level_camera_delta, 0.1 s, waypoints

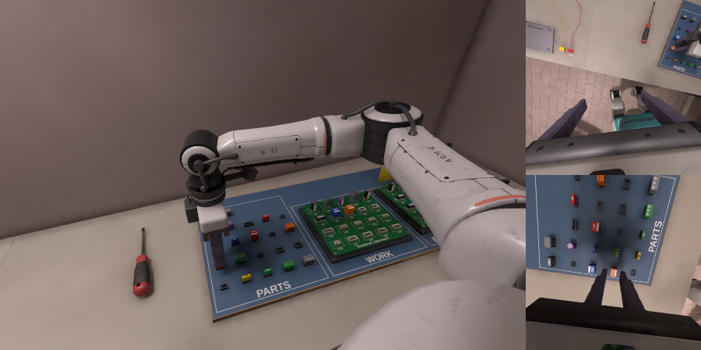R -101 466 370, 0 100 1, 31 1 -95, 30. L -285 131 30, 0 100 0, 74 0 68, 128. Base. Head -42 34. Camera 527, 0 57 82, 100 0 0

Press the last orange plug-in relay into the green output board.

R500500500499500500500 L500500500 B500500500 E500500
